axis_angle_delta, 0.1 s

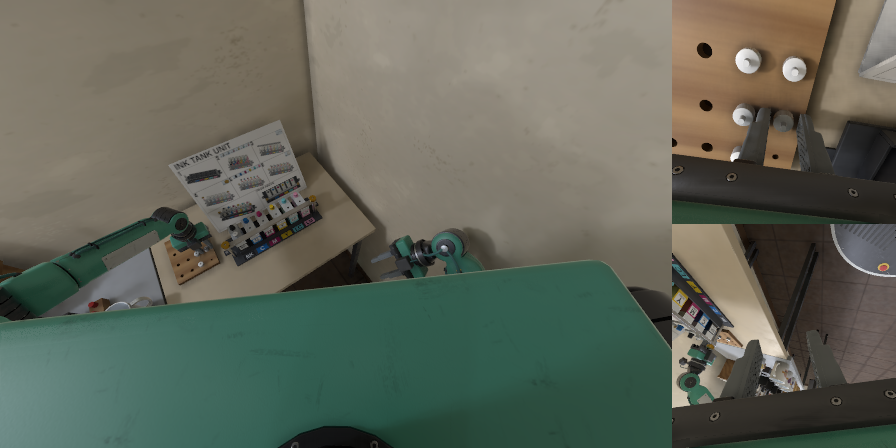R 315 -159 184, 4 67 -74, -82 -40 -41, 44. L 510 456 30, 0 0 -100, 47 -88 0, 26. Base. Head -6 61. Camera 119 -6 825, 49 -5 -87, -11 -99 0

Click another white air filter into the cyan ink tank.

right position: 0.0 0.0 0.0
left position: 0.0 0.1 0.0; gripper: 0.0
base: 0.0 0.0 0.0
head: 0.1 0.0
